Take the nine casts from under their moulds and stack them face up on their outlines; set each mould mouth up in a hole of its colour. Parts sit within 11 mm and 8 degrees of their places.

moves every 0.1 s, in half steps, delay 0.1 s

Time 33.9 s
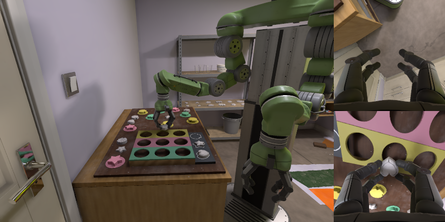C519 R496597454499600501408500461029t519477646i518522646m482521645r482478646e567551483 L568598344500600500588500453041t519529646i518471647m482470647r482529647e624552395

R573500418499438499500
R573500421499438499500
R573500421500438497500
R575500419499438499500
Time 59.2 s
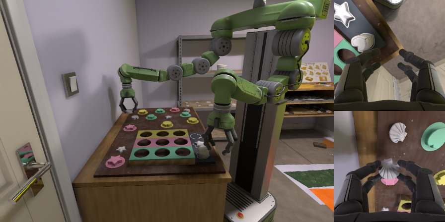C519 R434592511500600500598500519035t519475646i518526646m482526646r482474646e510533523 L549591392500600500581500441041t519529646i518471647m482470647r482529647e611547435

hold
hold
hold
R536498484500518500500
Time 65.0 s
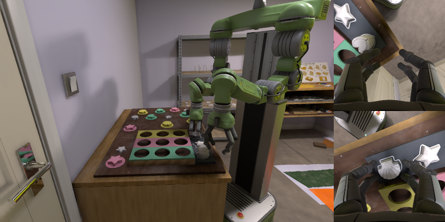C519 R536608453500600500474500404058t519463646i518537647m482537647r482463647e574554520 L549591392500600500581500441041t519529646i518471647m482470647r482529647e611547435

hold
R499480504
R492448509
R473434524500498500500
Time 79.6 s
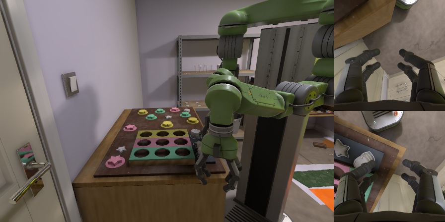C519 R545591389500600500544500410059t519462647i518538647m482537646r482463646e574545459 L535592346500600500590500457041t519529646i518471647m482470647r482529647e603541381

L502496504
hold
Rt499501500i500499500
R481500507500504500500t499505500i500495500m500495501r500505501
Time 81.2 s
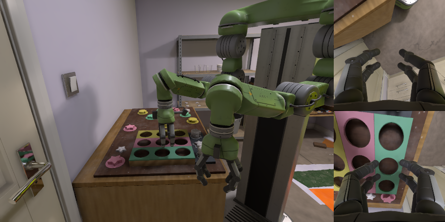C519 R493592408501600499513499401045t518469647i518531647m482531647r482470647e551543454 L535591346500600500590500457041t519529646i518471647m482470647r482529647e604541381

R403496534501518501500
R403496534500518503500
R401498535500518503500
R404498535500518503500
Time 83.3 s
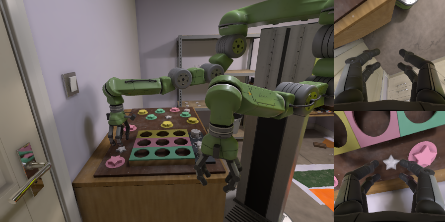C519 R442601426500600500481500402045t518469647i518531647m482531647r482469647e515532452 L535591346500600500590500457041t519529646i518471647m482470647r482529647e604541381

hold
R505516494
R507534490
R508540491
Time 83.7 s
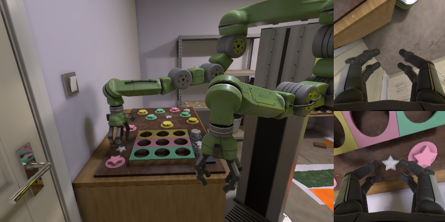C519 R442605424500600500481500402045t518469647i518531647m482531647r482469647e514533452 L535591346500600500590500457041t519529646i518471647m482470647r482529647e604541381

R505534494501500501500
R504524498
R504514501
R504506501
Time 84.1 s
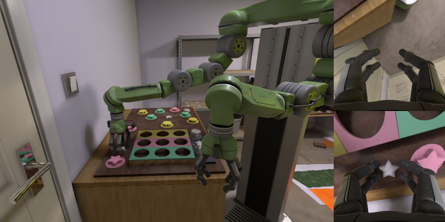C519 R442610424500600500481500402045t518469647i518531647m482531647r482469647e514535451 L535591346500600500590500457041t519529646i518471647m482470647r482529647e604541381

hold
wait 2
Rt500507500i500494500m500494500r500505500
Rt500512500i500488500m500488500r500511500
Rt500513500i500488500m500488500r500512500
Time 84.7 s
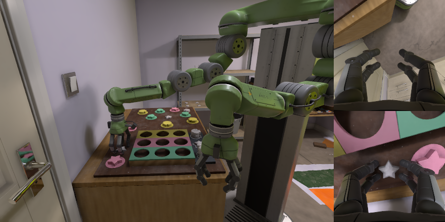C519 R442611424500600500481500402039t518473647i518528647m482528647r482472647e514535451 L535591346500600500590500457041t519529646i518471647m482470647r482529647e604541381

Rt500513500i500487500m500487500r500512500
Rt500506500i500492500m500498500r500502500
R504498501t500505499i500494500m500500499r500499499
Ri500497499m500493498r500506498
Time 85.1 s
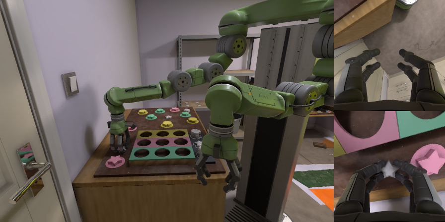C519 R442611424500600500481500402012t518486647i518515647m482522648r482478648e514535451 L535591346500600500590500457041t519529646i518471647m482470647r482529647e604541381

Rt500506498i500494497m500487496r500512497
Rt500508497i500490495m500483495r500517495
Rt500508496i500490495m500482494r500518494
R504484501i500492497m500481494
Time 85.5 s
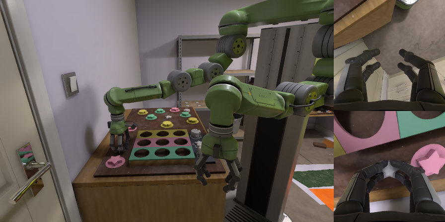C519 R442611424500600500481500402003t518490646i518510645m482521647r482479647e514535451 L535591346500600500590500457041t519529646i518471647m482470647r482529647e604541381

R504460501t500506497m500482494
R503438500
R503424500
R504428501t500505498
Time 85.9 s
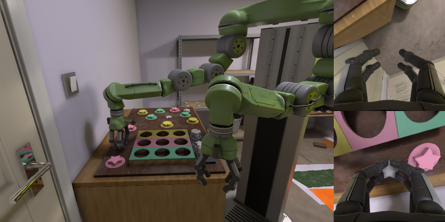C519 R442602424500600500481500402003t518491645i518510645m482521647r482479647e515532451 L535591346500600500590500457041t519529646i518471647m482470647r482529647e604541381

R504438501
R504458501499500499500
R503478500
hold
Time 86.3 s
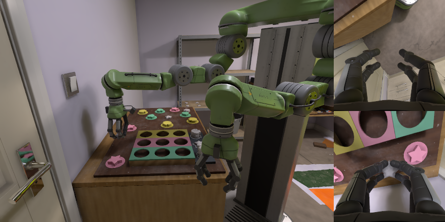C519 R442591424500600500481500402003t518491645i518510645m482521647r482479647e515528452 L535591346500600500590500457041t519529646i518471647m482470647r482529647e604541381

hold
B499500499
B494500490
B484500474
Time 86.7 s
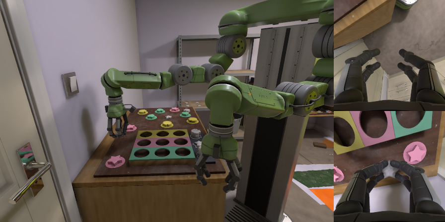C519 R442591424500600500481500402003t518491645i518510645m482521647r482479647e516528453 L535591346500600500590500457041t519529646i518471647m482470647r482529647e604541382

B474500456
B465500443
B461500436
B462500437
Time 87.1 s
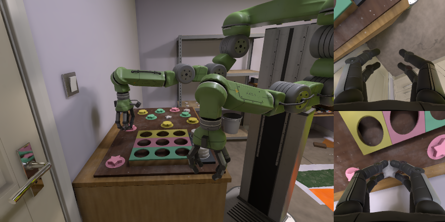C519 R449591457500600500468500405003t518491645i518510645m482521647r482479647e527528479 L530591367500600500583500445041t519529646i518471647m482470647r482529647e604541395

B467500445
B476500459
B487501478
hold
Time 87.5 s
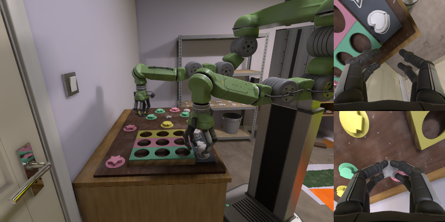C519 R462591492500600499455499411003t518490645i518510645m482521647r482479647e539527498 L529591392499600499575500433041t519529646i518471647m482470647r482529647e604541405

Ri500494498
hold
hold
hold
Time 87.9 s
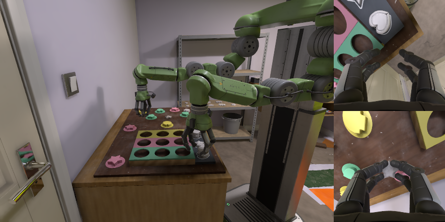C519 R460592490500600500455500411003t518491645i518510645m482521647r482479647e539528498 L528592390500600500575500433041t519529646i518471647m482470647r482529647e604541405

hold
hold
hold
hold
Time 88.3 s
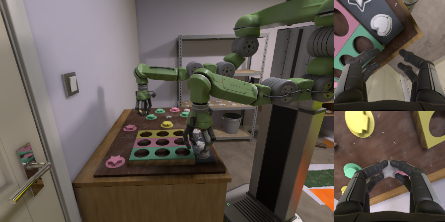C519 R462591492500600499454499411003t518491645i518510645m482521647r482479647e539528498 L529591391500600500574500433041t519529646i518471647m482470647r482529647e604541405

hold
R533498478500492500500m500481493 L505498491
R564496455500482500500 L510498482500498500500
R587498436500476500500 L516498474500496500500
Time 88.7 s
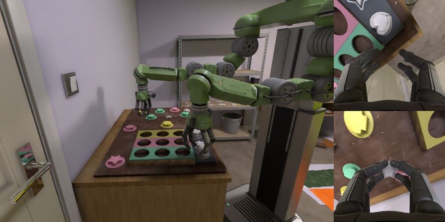C519 R465592489500600500458500409003t518491645i518510645m482521647r482479647e544531496 L528591390500600500575500433041t519529646i518471647m482470647r482529647e604541405

R591496428500474500500 L518498468500496500500
R594498425500472500500 L515498465500496500500
R592500427501472499500 L512498462500494500500
R592502430500472497500 L512498462500494500500
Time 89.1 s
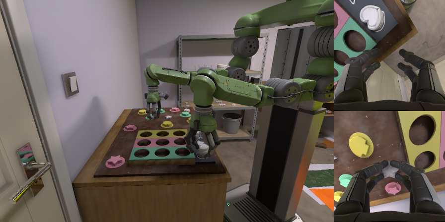C519 R483591474499600500476500403003t518491645i518510645m482521647r482479647e560538491 L531591383500600500577500436041t519529646i518471647m482470647r482529647e605541402

R592500430500472497500t500504499 L515498462500494500500
R594498428500472497500 L515500465499496501500
R594498428499472499500e556514486 L516500464499496501500
R594500428499472499500i500495498r500518493e553514489 L515498462500494500500
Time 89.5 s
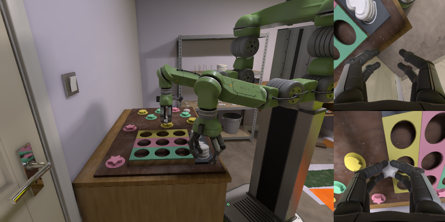C519 R501591460499600500495500400003t518490646i518510645m482520647r482479647e574541488 L534591375500600500579500439041t519529646i518471647m482470647r482529647e607541399

R592500427500472497500e549518487 L515498462500494500500e497494489
R592500427501472499500e543518488 L512498465500496500500
R591502428501472499500e540516488 L514500467500496500500e500498492
R592502430499472499500 L512498468500496500500
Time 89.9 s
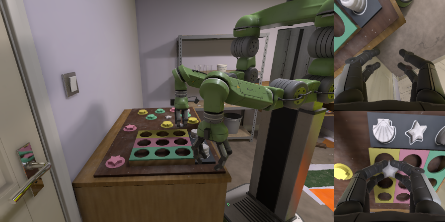C519 R520591445499600501515501401003t518490646i518510645m482521647r482479647e585545486 L536591368500600500581500442041t519529646i518471647m482470647r482529647e607540396

R591504431499472499500 L511498472500496500500
R573520445500478497500 L510498477499496501500
R554534460500484497500 L510498480
R530530478 L506500487500498500500
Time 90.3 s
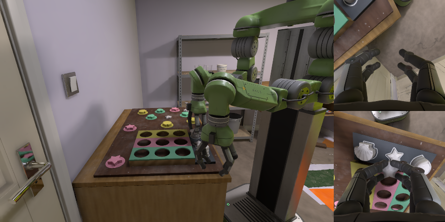C519 R536594432499600501532501405003t518490646i518510645m482521647r482479647e591547485 L538591362500600500583500444041t519529646i518471647m482470647r482529647e608540394

R509514492 L502500491
R501504501
L503498500
hold
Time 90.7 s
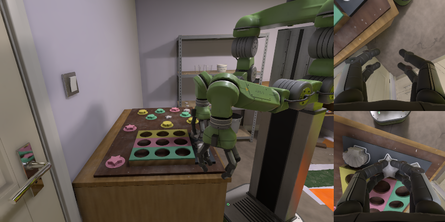C519 R538598430500600501534501406003t518490646i518510645m482521647r482479647e591548485 L539592360500600500583500445041t519529646i518471647m482470647r482529647e608540393

R501498501
R501502501
R500512506500498500500
R500522508
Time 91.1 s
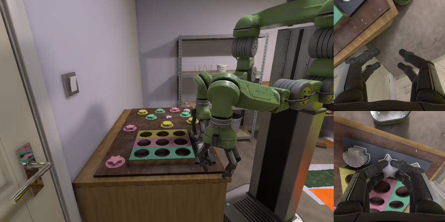C519 R538598430500600500534500406003t518490646i518510645m482521647r482479647e591548485 L539591360500600500583500444041t519529646i518471647m482470647r482529647e608540393

R502524510
R502522507499500501500
R502516504
R503512503
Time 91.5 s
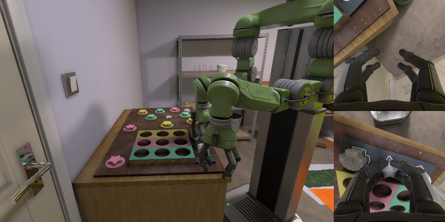C519 R538603431500600500535500406003t518490646i518510645m482521647r482479647e592551486 L539591360500600500583500444041t519529646i518471647m482470647r482529647e608540393

hold
R500500500
hold
hold
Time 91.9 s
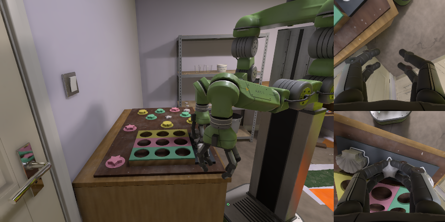C519 R538604431500600500535500406003t518490646i518510645m482521647r482479647e592551486 L539591360500600500583500444041t519529646i518471647m482470647r482529647e608540393

Rm500480492
hold
R502500504
hold
R502500504
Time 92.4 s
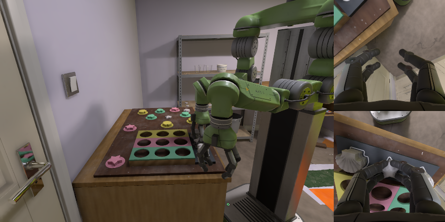C519 R538604431500600500535500406003t518490646i518510645m482520647r482479647e592551486 L539591360500600500583500444041t519529646i518471647m482470647r482529647e608540393

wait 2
R501498501
Rt500502499i500498499m500490497r500509497
Rt499500500i500499500m500499500r500501500
Rt500499500i500501500m500501500r500499500
Rt500498500i500502500m500501500r500499500
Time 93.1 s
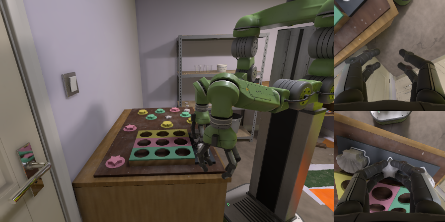C519 R538604431500600500535500406006t518489646i518511645m482522647r482477647e592551486 L539591360500600500583500444041t519529646i518471647m482470647r482529647e608540393

Rt500498500i500502500m500502500r500498500
Rt500497500i500503500m500502500r500498500
Rt500489500i500511500m500507499r500492499
Rt500483500i500516501m500512499r500488499
Rt500485500i500515501m500510499
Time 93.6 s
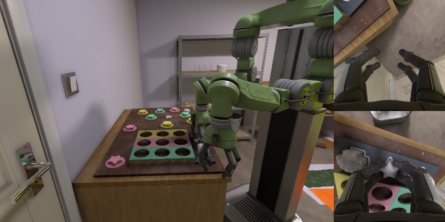C519 R538604431500600500535500406027t518478646i518520646m482529647r482470647e592551486 L539591360500600500583500444041t519529646i518471647m482470647r482529647e608540393

Ri500510501m500504500r500496500
Rm500499500r500501500
Rm500497500r500503500
R500480506m500498500r500503500
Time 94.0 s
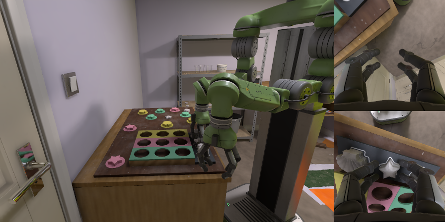C519 R538604431500600500535500406044t518469646i518530647m482532647r482467646e592551486 L539591360500600500583500444041t519529646i518471647m482470647r482529647e608540393

R498448509i500501500e494486497 Le499498499
R490432529e495482503
R477442562e497490516 Le496508499
R467466588
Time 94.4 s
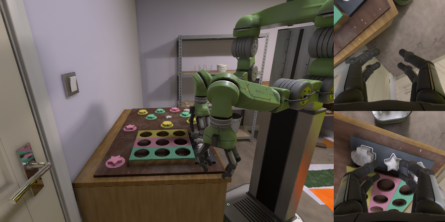C519 R536593438499600499535500406045t518469646i518531647m482531647r482469646e592548488 L539591360500600500583500444041t519529646i518471647m482470647r482529647e608540393

R460484601
R459494606501498499500
R461500604
R461500604 L501500501
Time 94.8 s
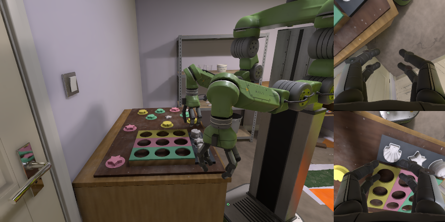C519 R527591459500600499536499407045t518469646i518531647m482531647r482469646e593549495 L539591360500600500583500444041t519529646i518471647m482470647r482529647e608541393

R461502604
R461500604
R460500601
R460500601
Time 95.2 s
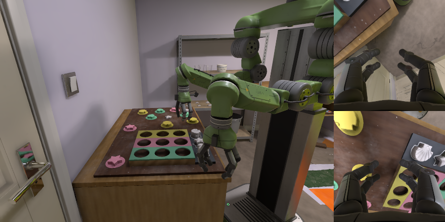C519 R519591480500600499536499407045t518469646i518531647m482531647r482469646e591550499 L539592360500600500583500444041t519529646i518471647m482470647r482529647e608541393

R459500603
R461498604501498501500
R461500604
R460500601
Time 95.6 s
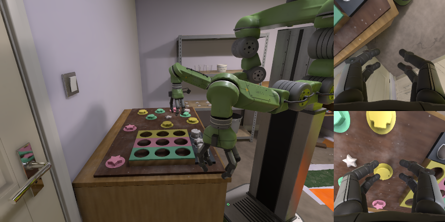C519 R510592502501600499537499407045t518469646i518531647m482531647r482469646e584550503 L539592360500600500583500444041t519529646i518471647m482470647r482529647e608541393

R459498603
R460502601
R460508601
R468524584
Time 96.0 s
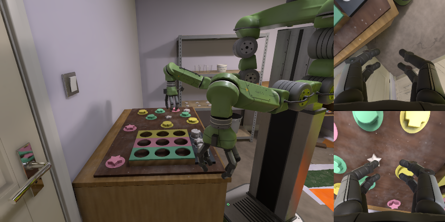C519 R502593523501600499537499407045t518469646i518531647m482531647r482469646e575550510 L539591360500600500583500444041t519529646i518471647m482470647r482529647e608541393

R478544555
R489548528
R498530509
R500510500
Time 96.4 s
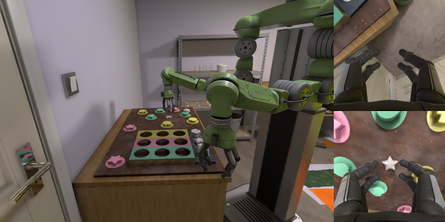C519 R498601532501600499536499407045t518469646i518531647m482531647r482469646e571554513 L539591360500600500583500444041t519529646i518471647m482470647r482529647e608541393

R503502497
hold
hold
R503498500500498500500
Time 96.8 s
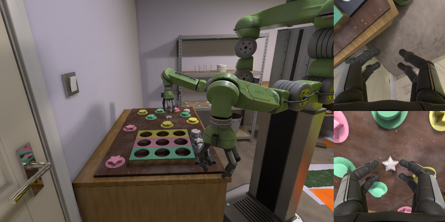C519 R498601531500600500536500407045t518469646i518531647m482531647r482469646e572554513 L539591360500600500583500444041t519529646i518471647m482470647r482529647e608541393

hold
hold
R501516496
R501532493
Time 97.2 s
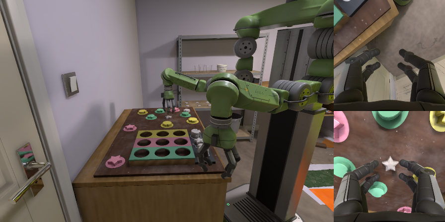C519 R498602531500600500537499407045t518469646i518531647m482531647r482469646e572555513 L539591360500600500583500444041t519529646i518471647m482470647r482529647e608541393

R501538496501500501500
R501534499
R503526497
R503516497
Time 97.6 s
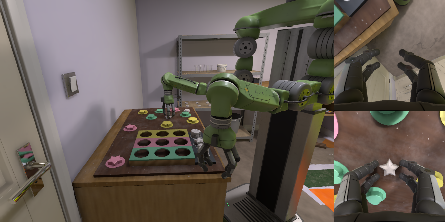C519 R498610530500600500537500407045t518469646i518531647m482531647r482469646e573558512 L539592360500600500583500444041t519529646i518471647m482470647r482529647e608541393

R503506500
hold
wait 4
R503498497
hold
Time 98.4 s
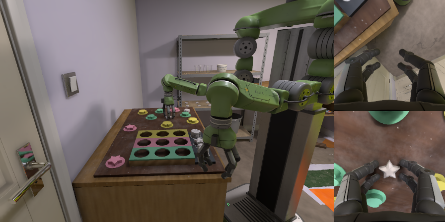C519 R498611530500600500537500407045t518469646i518531647m482531647r482469646e573559512 L539591360500600500583500444041t519529646i518471647m482470647r482529647e608541393

hold
hold
Rt500505500i500495500m500494500r500505500
Rt500511500i500489500m500489500r500511500
Rt500512500i500488500m500488500r500512500
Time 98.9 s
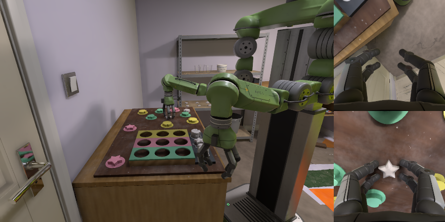C519 R498611530500600500537500407040t518472646i518528647m482528647r482471646e573559512 L539591360500600500583500444041t519529646i518471647m482470647r482529647e608541393

Rt500512500i500488500m500488500r500512500
Rt500508500i500491500m500491500r500505500
Rt500500499i500497498m500495497r500505498
Rt500501498i500495497m500490495r500510496
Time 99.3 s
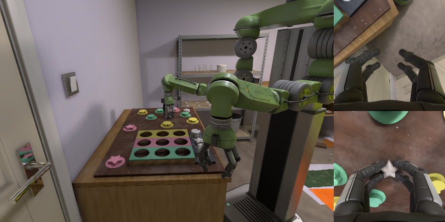C519 R498611530500600500537500407013t518486646i518515647m482521648r482478648e573559512 L539591360500600500583500444041t519529646i518471647m482470647r482529647e608541393

Rt500503497i500493496m500487494r500514495
Ri500494497
hold
hold
